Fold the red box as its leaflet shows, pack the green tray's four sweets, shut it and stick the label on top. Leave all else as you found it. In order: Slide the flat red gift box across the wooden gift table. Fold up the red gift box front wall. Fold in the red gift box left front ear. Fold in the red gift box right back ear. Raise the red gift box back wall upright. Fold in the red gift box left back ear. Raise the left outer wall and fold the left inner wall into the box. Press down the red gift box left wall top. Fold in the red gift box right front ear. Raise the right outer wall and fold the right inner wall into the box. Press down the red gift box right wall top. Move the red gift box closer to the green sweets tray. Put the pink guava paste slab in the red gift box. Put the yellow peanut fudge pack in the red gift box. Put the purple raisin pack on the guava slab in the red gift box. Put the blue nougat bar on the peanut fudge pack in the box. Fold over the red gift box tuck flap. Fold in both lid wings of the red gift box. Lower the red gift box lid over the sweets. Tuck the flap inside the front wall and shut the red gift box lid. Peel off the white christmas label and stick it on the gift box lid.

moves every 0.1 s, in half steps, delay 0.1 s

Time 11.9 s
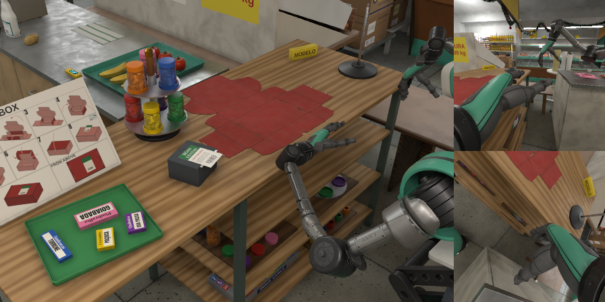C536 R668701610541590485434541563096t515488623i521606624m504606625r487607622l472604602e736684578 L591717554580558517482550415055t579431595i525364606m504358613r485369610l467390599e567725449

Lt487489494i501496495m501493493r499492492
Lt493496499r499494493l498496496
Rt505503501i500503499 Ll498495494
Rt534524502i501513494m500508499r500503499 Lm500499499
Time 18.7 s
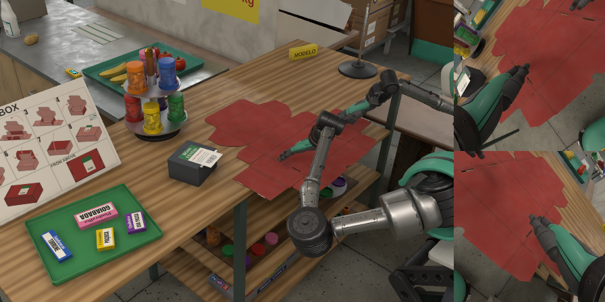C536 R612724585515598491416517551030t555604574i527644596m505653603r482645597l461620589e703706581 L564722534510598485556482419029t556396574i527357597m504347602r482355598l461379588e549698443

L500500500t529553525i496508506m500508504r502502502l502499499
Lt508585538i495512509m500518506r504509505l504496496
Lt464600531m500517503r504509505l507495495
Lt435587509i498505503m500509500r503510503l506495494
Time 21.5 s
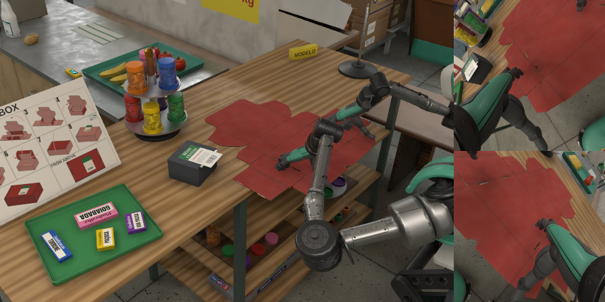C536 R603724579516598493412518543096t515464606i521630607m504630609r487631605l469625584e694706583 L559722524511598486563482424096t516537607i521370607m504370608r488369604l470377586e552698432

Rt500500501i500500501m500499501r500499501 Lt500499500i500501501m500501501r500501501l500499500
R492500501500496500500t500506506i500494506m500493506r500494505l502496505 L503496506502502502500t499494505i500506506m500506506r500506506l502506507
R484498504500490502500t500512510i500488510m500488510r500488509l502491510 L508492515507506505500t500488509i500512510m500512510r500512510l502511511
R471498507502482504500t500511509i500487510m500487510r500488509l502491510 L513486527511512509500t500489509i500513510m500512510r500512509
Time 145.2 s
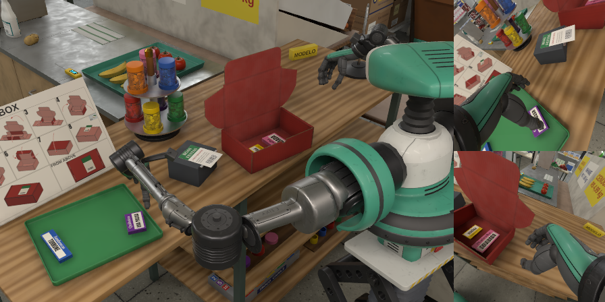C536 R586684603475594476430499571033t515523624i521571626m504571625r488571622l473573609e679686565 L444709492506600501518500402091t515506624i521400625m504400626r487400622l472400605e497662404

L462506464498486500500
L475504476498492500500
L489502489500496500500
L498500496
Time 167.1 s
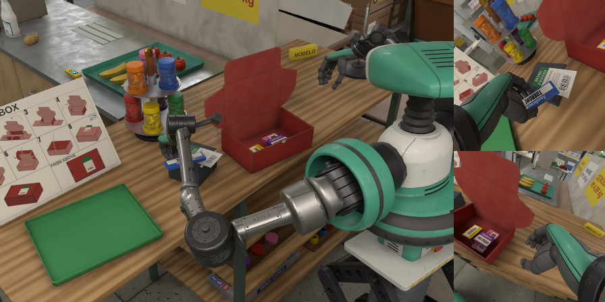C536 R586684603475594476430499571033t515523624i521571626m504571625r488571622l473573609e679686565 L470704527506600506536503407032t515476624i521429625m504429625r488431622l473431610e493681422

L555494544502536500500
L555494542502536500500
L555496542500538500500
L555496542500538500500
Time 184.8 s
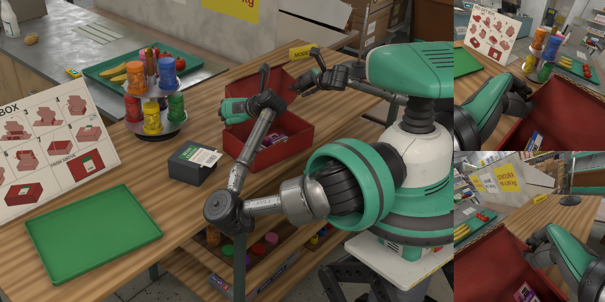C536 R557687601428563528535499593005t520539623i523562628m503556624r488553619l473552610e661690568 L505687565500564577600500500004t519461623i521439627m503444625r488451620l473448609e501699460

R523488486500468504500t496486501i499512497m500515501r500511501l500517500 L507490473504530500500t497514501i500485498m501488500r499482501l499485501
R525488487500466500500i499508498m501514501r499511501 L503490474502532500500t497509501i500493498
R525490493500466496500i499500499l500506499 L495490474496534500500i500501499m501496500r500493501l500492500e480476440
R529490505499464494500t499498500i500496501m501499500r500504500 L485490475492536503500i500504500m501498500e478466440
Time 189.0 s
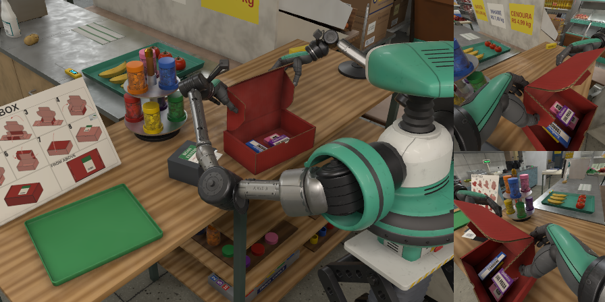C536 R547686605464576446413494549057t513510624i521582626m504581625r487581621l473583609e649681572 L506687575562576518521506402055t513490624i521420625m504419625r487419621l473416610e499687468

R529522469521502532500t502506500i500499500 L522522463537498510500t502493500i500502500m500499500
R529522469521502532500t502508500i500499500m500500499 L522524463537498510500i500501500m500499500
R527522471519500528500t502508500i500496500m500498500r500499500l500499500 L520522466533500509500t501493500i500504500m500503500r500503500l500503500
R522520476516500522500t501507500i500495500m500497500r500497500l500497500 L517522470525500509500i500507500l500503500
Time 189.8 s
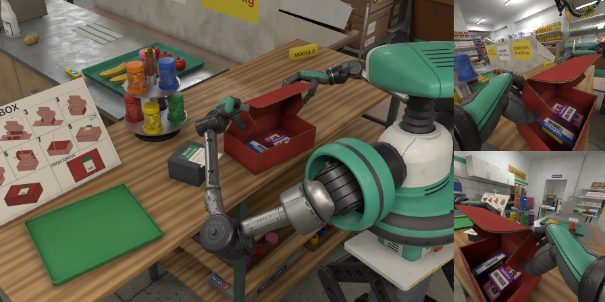C536 R556694594441573465421456542045t514518624i522579626m504576625r488574622l473576609e674695563 L514694564551573546517544412046t513484624i521421626m504423625r487426622l473424610e500702443

R513512489512494485500r500497500l500497500 L508514485490508517500t502496500i500506500m500502500r500502500l500502500
R506510495514494484500t502502500 L503510492490506517500t502498500i500504500m500501500
R502512498516494484500t502500500m500499500 L502514496490504519500t501499500
R502516498516496484500i499498500 L502518498490504519500t501500500i500502500m500499500
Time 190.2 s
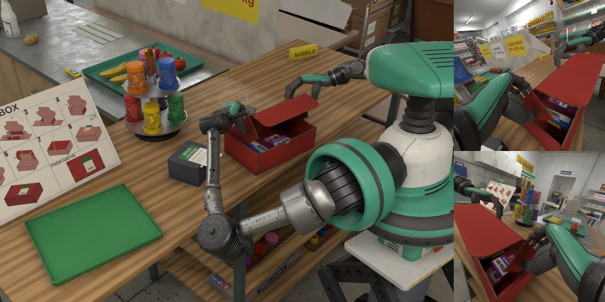C536 R559698592451582470414461534042t514519624i522576626m504575625r488570622l473572609e675693564 L515697560543582538507539408043t514482624i521423626m504424625r487429621l473427610e499700442

R502514498511498489500 L502516500490504517500t500499500i500501500m500499500
R502506500505498493500t501501500 L500510500492504515500t500499500i500499500r500499500l500499500
R509490505t500501500i501500500 L498504502493504511500t500499500i500499500m500499500r500498500l500498500
R515472510t501500500i501501500m500501500r500501500l500501500 L496502504493502511500t501501500i500498500m500498500r500497500l500497500
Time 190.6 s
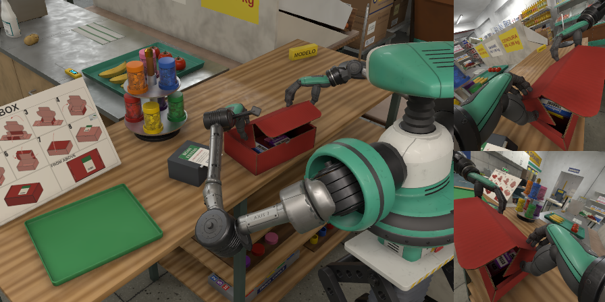C536 R560700591458588477411465528043t514517624i521576626m504575625r488570621l473572609e675691564 L515700559533589531500533406046t513484624i522422626m504423625r487429621l473427610e497697443

R519460512500502498500t500498500i500503500m500503500r500504500l500504500 L496502502493502511500t501502500i500498500m500497500r500497500l500497500
R519452504502506498500t500492500i500508500m500509500r500513500l500510500 L494500503495504509500t500502500m500499500
R514444482507514493500t500488500i500512500m500513500r500514501l500515500 L492500503495504509500i499499500
R510440465511524487500t501484500i500515500m500516500r500517501l500515499 L492500503495502509500
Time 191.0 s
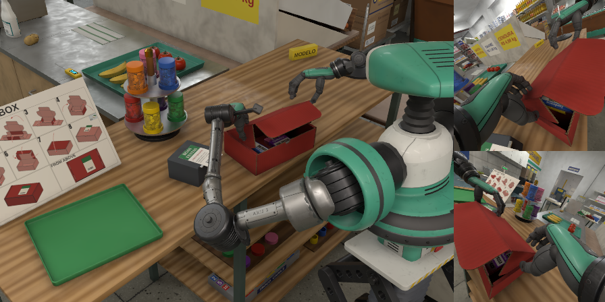C536 R563693593459589478411466530049t514515625i521579626m504578625r488575622l473577609e677688565 L514701560528592527495529404050t514485624i522419626m504421625r487425622l473424610e497696446

R507444457510530483500i499511500m500512500r500514500l500511498 L494500501497502506500
R505448457510530481500l500507498 L494498501499502506500
R504458463510530481500r500504499l500504498 L494500503496500504500
R503466470508530479500t500499500 L492500503496500504500i500502500
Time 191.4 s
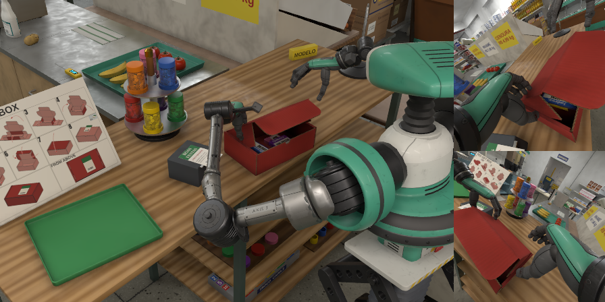C536 R566681586467594493415474545080t515500625i521594626m504594625r487594622l473593608e678680568 L512701560523594524492526404051t513485625i521417626m504421625r487425622l473423610e496694448

R500480478506526477500 L494500503498502504500
R488494479502522478500 L496500500i500503500
R458512462500518480500e418482519 L498500500498500502500
R428522445498512480500e395484517 Li500503500
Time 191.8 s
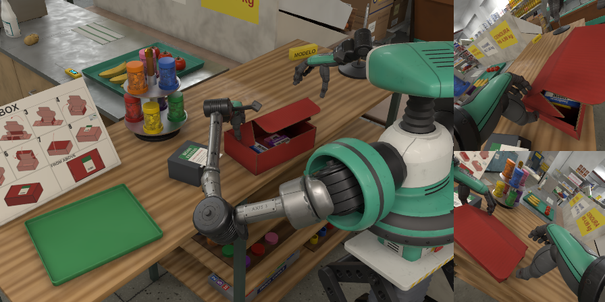C536 R566677581482598503422484561081t515499625i521595626m504595625r487595622l473592608e668675572 L511701561521595522491525404051t513485625i521418626m504421625r487425622l473423610e496694449

R413526437496508482500 Li500503500
R411528437494508485500
R419524442497506488500
R435520453497504492500 Li500503500
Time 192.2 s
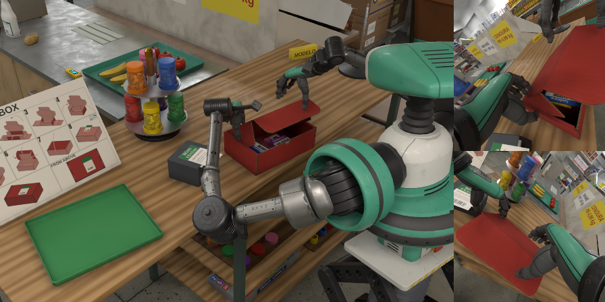C536 R549683568496600501426496567081t515499625i521595626m504595625r487595622l473592608e644673573 L511701561520596522491524403050t513485625i522418626m504421625r487425622l473423610e496694450

R465510472498502496500
R489504491 Li499504500
R500500500
hold
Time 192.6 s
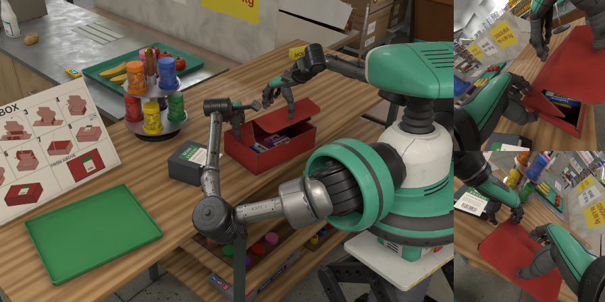C536 R541685561500600500428500569081t515499625i521595626m504595625r487595622l473592608e632672571 L511701561520596522491524403050t513485624i522418626m504421625r487425622l473423610e496694450

hold
hold
hold
R500498498 Li501504500
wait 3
R500510496502502500500 L480504518496502504500i500503499
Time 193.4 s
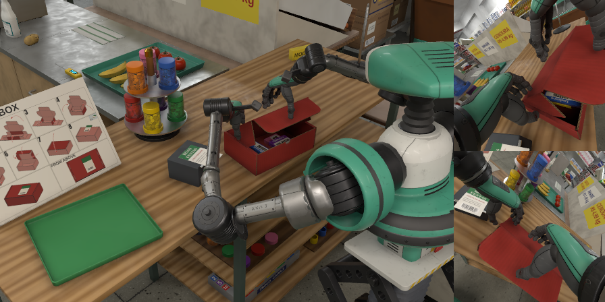C536 R541685561499600499427500569081t515499625i521595626m504595625r487595622l473592608e632672571 L511701561520596522491524403050t513485624i522419626m504421625r487425622l473423610e496694449

R499522494502502502500 L458506539495504511500
R499532494504502504500 L447510550494506515500
R499536494507504505500 L447516548492506517500t501501500i499498500r500495500l500495500
R500530496507502507500 L461526534494504517500
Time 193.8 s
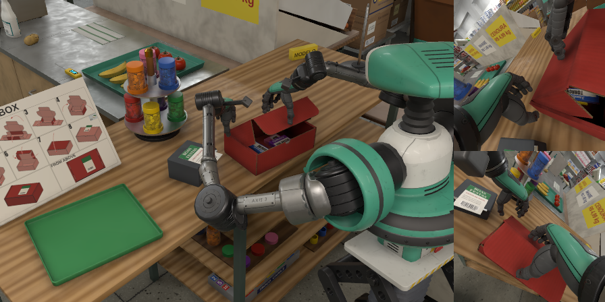C536 R540690560498600502429497570081t515499624i521595626m504595625r487595622l473592608e633674571 L502703569513598517486519403048t513485624i522422625m504421625r487425622l473423610e497692458

R498524498507500509500 L480536516496504517500
R496518504509502509500t501504501m500499500r500496500l499500500 L490540505499504512500t501500500
R495514507509500507500t501509501i500497500m500498500r500495500 L498540500501502506500
R491512511507500505500 L502534496
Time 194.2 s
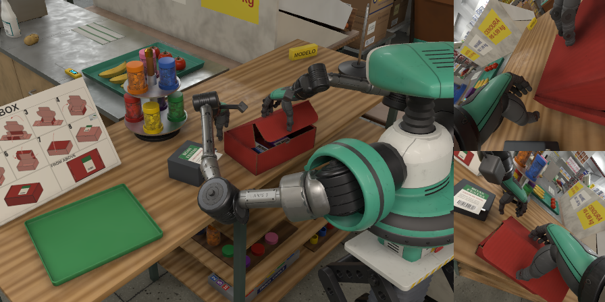C536 R540694560491599508430488570083t514497624i521595626m504595625r487593622l473591608e636678571 L497711572504599514481514403050t515486625i521421625m504421625r487420621l473419610e498691463

R489512513e506498501 L505524493500500502500
R490512515t500507501i500498501m500498500r500498500l499501500 L504512496
R490512517 L502504498
R490512519498500498500t500504500i501498500 Li500501500
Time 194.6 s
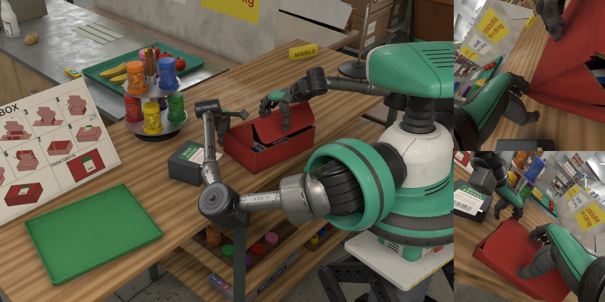C536 R538696563489599510430485570078t515500625i520594626m504592625r488590622l473590609e637678571 L498715571503599514481514403050t515486624i521420625m504421625r487420621l473419610e499693461

R488512519496500496500t499504500i501499500m500501500 L500502500i501502500
R486514522493500495500
R484516522493500493500t499505500i500501500
R486514520495500492500t499505501 Li501503501
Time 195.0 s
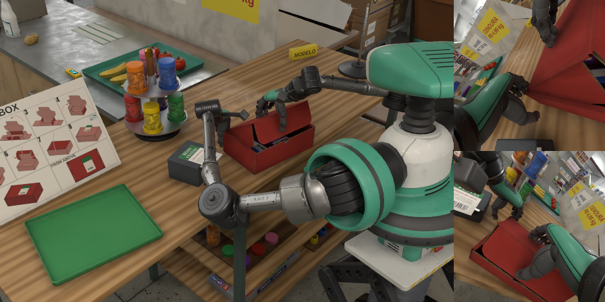C536 R535699566492599507430489570082t515497624i521594626m504593625r488589622l472591609e636678571 L498715571503599514481514403051t515486624i521419625m504421625r487420621l473419610e499693461

R490512515495500494500t499505501
Rt499505501 Li501504500
hold
R498504504t499508501i500498500
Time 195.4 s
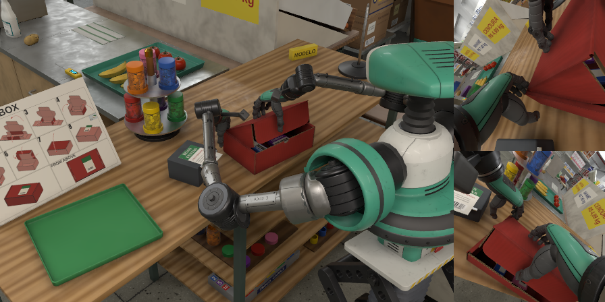C536 R534700568495600505429493570084t515495624i521595626m504593625r488589622l472591609e633678570 L498715571503599514481514403050t515486624i521420626m504421625r487420621l473419610e499693461

Li500504500
hold
Ri500499500 Li500505500
Rt499506501
R500506502502500502500 Li501505499
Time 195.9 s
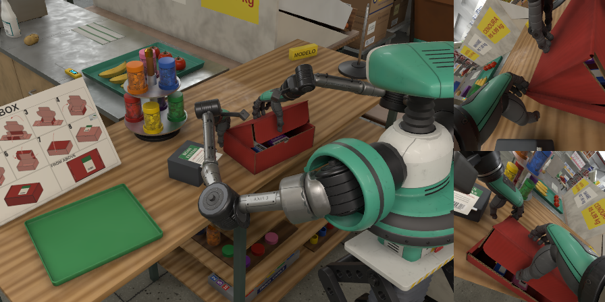C536 R534700568495600505429493570083t515496624i521594625m504593625r488589622l472591609e633678570 L498715571503599514481514403050t515486624i521420626m504421625r487420621l473419610e499693461

R502512502507500505500i499500500
R504518502511500511500t499505500
R506524499516502514500
R506524499516502514500t500505501i501501500
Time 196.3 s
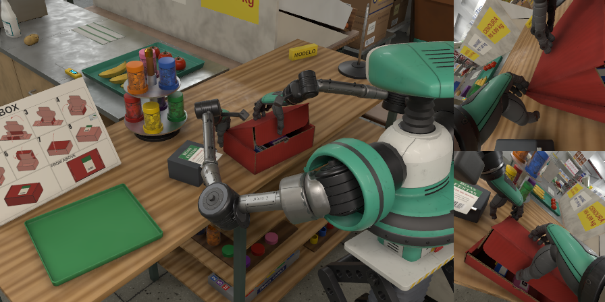C536 R534703568489599510430485570083t515496624i520594625m504593625r488589622l472591609e636680570 L498715571503599514481514403050t515486624i521421625m504421625r487420621l473419610e499693461

R506520499513500513500t500504501
R506516499t500502500i500500501
R504512500t500501500i499499500
R506508495493500495500t499499500i499500500m500501500r500501500l500501500
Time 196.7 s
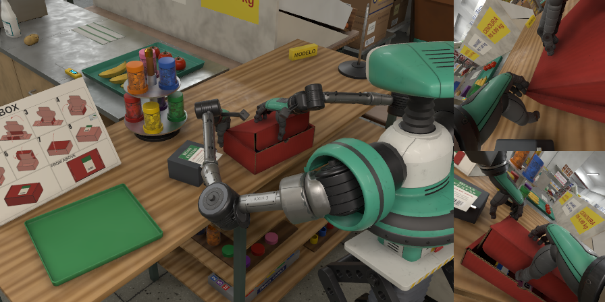C536 R535706568482597518432474568085t515495624i521596626m504595625r488589622l472591609e640684570 L498715571503599514481514403050t515486624i521421625m504421625r487420621l473419610e499693461

R509506493489500489500t499499500i500501500m500501500r500502500l500502499
R509502491486500485500t499499500i500501500m500500501r500502500l500503499 Li500504500
R509502491484500484500t499499500i500500501m500500501r500502500l500504498
R507504493484500486500t500495500i500502501m500505501r500509500l500510496
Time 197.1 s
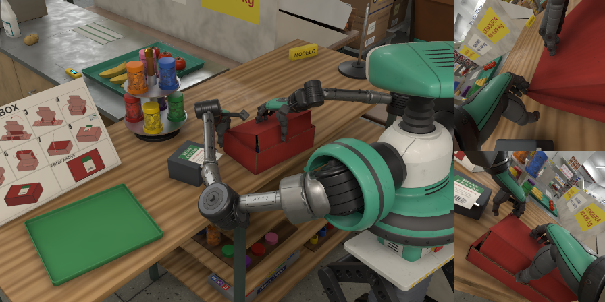C536 R536705566488599512430483570093t515492623i521600625m504600625r487593621l473592608e639683570 L498715571503599514481514403049t515486624i521423625m504421625r487420621l473419610e499693461

R507506493487500487500t500497500r500510500e490490501 L498498500
R507510493487500487500i500502499r500509500 L492488499i499501500
R504516496486500485500r500504500l499505497 L480472498i499500500
R500518498486500485500i500499500r500501500 L473460493i500498500
